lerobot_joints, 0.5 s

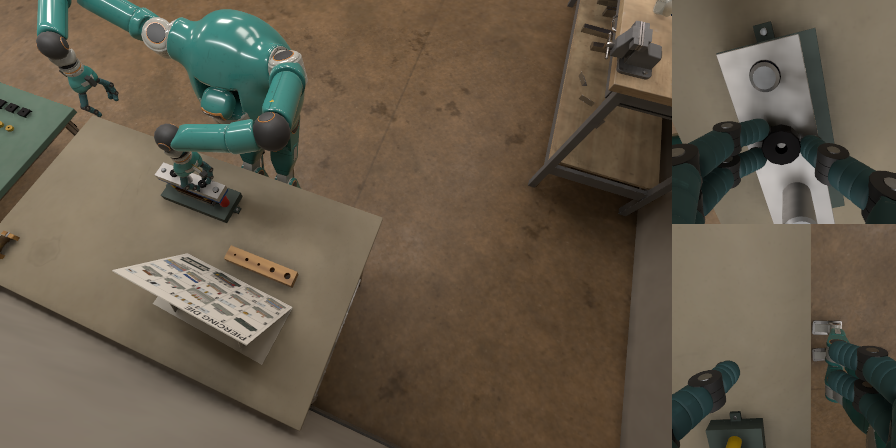R joints 72 116 -47 131 117 -88 -141, 290 -373 1069, 0 0 -100, -100 0 0, 62, tips 0 -40 145, 12 39 147, -12 39 147. L joints 113 49 -89 108 -75 77 63, 414 57 997, 2 0 -100, 96 -29 2, 21, tips 0 19 146, 12 -18 146, -12 -20 147. Torso joints 471. Base. Camera 780 714 1983, -36 -17 -92, -37 93 -2
{"right_j1.pos": 72.3, "right_j2.pos": 116.3, "right_j3.pos": -46.6, "right_j4.pos": 130.9, "right_j5.pos": 116.5, "right_j6.pos": -88.0, "right_j7.pos": -141.4, "right_grip.pos": 49, "right_thumb_x.pos": 0.0, "right_thumb_y.pos": -40.2, "right_thumb_z.pos": 145.3, "right_index_x.pos": 11.5, "right_index_y.pos": 39.1, "right_index_z.pos": 146.8, "right_middle_x.pos": -11.5, "right_middle_y.pos": 39.1, "right_middle_z.pos": 146.9, "left_j1.pos": 113.3, "left_j2.pos": 49.4, "left_j3.pos": -88.6, "left_j4.pos": 108.3, "left_j5.pos": -75.5, "left_j6.pos": 77.3, "left_j7.pos": 63.3, "left_grip.pos": 17, "left_thumb_x.pos": 0.0, "left_thumb_y.pos": 19.5, "left_thumb_z.pos": 145.8, "left_index_x.pos": 11.5, "left_index_y.pos": -18.4, "left_index_z.pos": 146.5, "left_middle_x.pos": -11.5, "left_middle_y.pos": -19.6, "left_middle_z.pos": 146.5, "t1.pos": 470.6, "forward.pos": 0.0, "left.pos": 0.0, "turn_left.pos": 0.0}

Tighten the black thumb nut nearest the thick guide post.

{"right_j1.pos": 72.3, "right_j2.pos": 116.4, "right_j3.pos": -46.6, "right_j4.pos": 131.0, "right_j5.pos": 116.6, "right_j6.pos": -88.0, "right_j7.pos": -141.5, "right_grip.pos": 50, "right_thumb_x.pos": 0.0, "right_thumb_y.pos": -39.9, "right_thumb_z.pos": 145.4, "right_index_x.pos": 11.5, "right_index_y.pos": 39.5, "right_index_z.pos": 146.8, "right_middle_x.pos": -11.5, "right_middle_y.pos": 39.5, "right_middle_z.pos": 146.9, "left_j1.pos": 110.9, "left_j2.pos": 49.3, "left_j3.pos": -85.4, "left_j4.pos": 108.3, "left_j5.pos": -76.6, "left_j6.pos": 79.3, "left_j7.pos": 34.6, "left_grip.pos": 3, "left_thumb_x.pos": 0.0, "left_thumb_y.pos": -2.3, "left_thumb_z.pos": 135.8, "left_index_x.pos": 11.5, "left_index_y.pos": -2.2, "left_index_z.pos": 140.1, "left_middle_x.pos": -11.5, "left_middle_y.pos": -3.0, "left_middle_z.pos": 140.5, "t1.pos": 470.6, "forward.pos": 0.0, "left.pos": 0.1, "turn_left.pos": 0.0}
